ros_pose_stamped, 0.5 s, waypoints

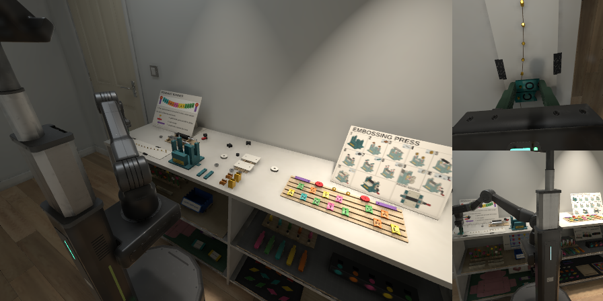R 436 636 18, 0 1 -100, -100 2 0, 45. Base. Camera -315 -644 654, 75 45 -49, 52 -86 1
pose: {position: {x: 0.4363, y: 0.6360, z: 0.0184}, orientation: {x: -0.702, y: 0.713, z: 0.003, w: 0.002}}
gripper: {position: 0.0449}
base: {forward: 0.0000, left: 0.0000, turn_left: 0.000}

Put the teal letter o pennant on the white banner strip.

pose: {position: {x: 0.4362, y: 0.6361, z: 0.0175}, orientation: {x: -0.701, y: 0.713, z: 0.000, w: 0.001}}
gripper: {position: 0.0569}
base: {forward: 0.0000, left: -0.0002, turn_left: 0.000}
